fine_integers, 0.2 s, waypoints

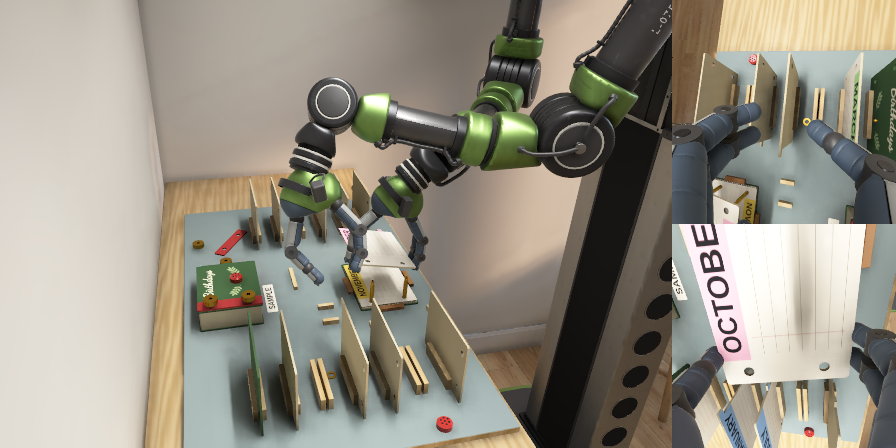R 441 42 946, 19 2 -98, -98 1 -19, 104, tips 0 -60 146, 12 61 147, -12 61 147. L 562 185 1029, -23 47 -85, 97 2 -25, 40, tips 0 29 145, 12 -28 146, -12 -28 147. Base. Camera 726 867 1484, -21 -85 -48, -97 23 1
44110,4218,94620,-21066,21132,-1801,10414,0,-6030,14554,1152,6114,14664,-1151,6072,14689,56178,18460,102930,-18830,-17967,-2257,3962,0,2905,14524,1152,-2757,14630,-1151,-2777,14661,0,0,0

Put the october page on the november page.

42492,1868,92150,-22057,21930,-418,8959,0,-4454,14697,1152,4652,14785,-1151,4831,14836,55991,19221,102444,-19075,-18299,-2725,3980,0,2860,14515,1152,-2769,14624,-1152,-2789,14655,17,10,1
